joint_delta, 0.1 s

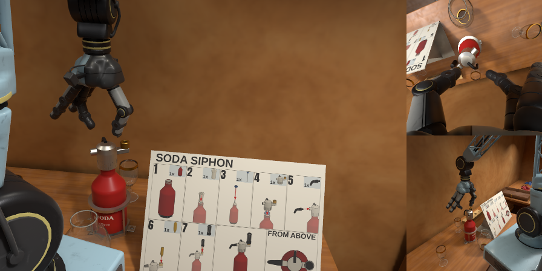R joints 18 2 32 131 -1 47 -68, 478 103 305, 1 0 -100, 12 99 1, 55, tips 0 -42 175, 30 121 160, 0 36 177, -30 119 162. Torso joints 521. Camera -153 -309 632, 88 22 -43, 27 -96 7

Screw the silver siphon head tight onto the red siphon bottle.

R510492489535505475477504t500498501i500504496m500505501r500505496
